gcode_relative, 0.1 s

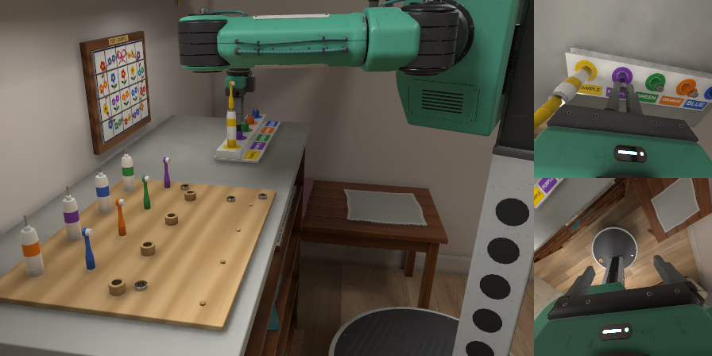R 302 -158 336, 0 0 -100, 0 -100 0, 110. L 588 111 89, 1 -2 -100, 38 -93 2, 12. Base. Camera -154 1152 426, 49 -79 -38, -85 -53 2

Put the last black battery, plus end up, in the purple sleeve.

T2 G91 G1 X0.1 Y0.3 Z-2.2 A0.0 B0.0 C0.0 S0.4
